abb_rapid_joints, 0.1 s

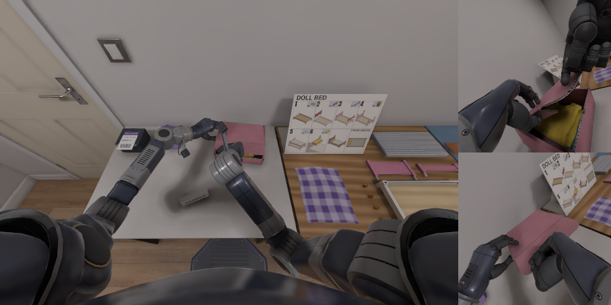R joints -44 14 -1 106 -35 -87 119, 474 23 974, 54 52 -66, 48 -84 -27, 0, tips 21 44 80, 17 47 124, 6 43 74, -10 40 66, -22 39 60. L joints 43 38 -68 69 113 -46 -78, 568 39 937, 24 -62 -74, -42 63 -66, 20, tips 13 -29 125, 24 -63 125, 6 -63 125, -10 -41 61, -22 -40 55. Torso joints 638. Base. Head 0 56. Camera 104 1 1487, 56 0 -83, 0 -100 0
T_ROB_R: MoveAbsJ [-44.5,14.3,-0.8,105.7,-34.8,-87.3,119.0], vmax, fine, tool0;
T_ROB_R: g_MoveTo 0.0;
T_ROB_R: Set_thumb [21.0,44.4,80.5];
T_ROB_R: Set_index [17.4,46.5,124.1];
T_ROB_R: Set_middle [6.1,43.3,73.8];
T_ROB_R: Set_ring [-9.8,39.9,66.1];
T_ROB_R: Set_little [-22.0,39.1,59.5];
T_ROB_L: MoveAbsJ [43.2,38.3,-68.5,69.5,112.8,-45.7,-77.6], vmax, fine, tool0;
T_ROB_L: g_MoveTo 19.6;
T_ROB_L: Set_thumb [13.4,-28.5,125.0];
T_ROB_L: Set_index [23.9,-63.3,124.7];
T_ROB_L: Set_middle [6.0,-63.0,125.0];
T_ROB_L: Set_ring [-9.6,-41.0,60.6];
T_ROB_L: Set_little [-21.5,-40.0,54.5];
Set_torso [638.3];
Set_base [0.0,0.0,0.0];
Set_head [0.0,56.0];

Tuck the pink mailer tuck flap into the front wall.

T_ROB_R: MoveAbsJ [-44.6,12.4,-1.1,104.3,-36.1,-83.9,121.3], vmax, fine, tool0;
T_ROB_R: Set_thumb [21.3,44.3,80.5];
T_ROB_R: Set_index [16.5,49.5,124.9];
T_ROB_R: Set_middle [6.1,43.3,73.7];
T_ROB_R: Set_ring [-10.0,40.0,67.1];
T_ROB_R: Set_little [-22.0,39.2,59.5];
T_ROB_L: MoveAbsJ [43.2,38.4,-68.6,69.6,112.8,-45.7,-77.4], vmax, fine, tool0;
T_ROB_L: g_MoveTo 17.5;
T_ROB_L: Set_thumb [15.4,-30.5,124.0];
T_ROB_L: Set_index [23.9,-64.3,125.2];
T_ROB_L: Set_middle [6.0,-63.3,125.0];
T_ROB_L: Set_ring [-9.6,-40.3,64.1];
T_ROB_L: Set_little [-21.5,-39.0,57.5];
Set_base [0.0,0.1,0.0];
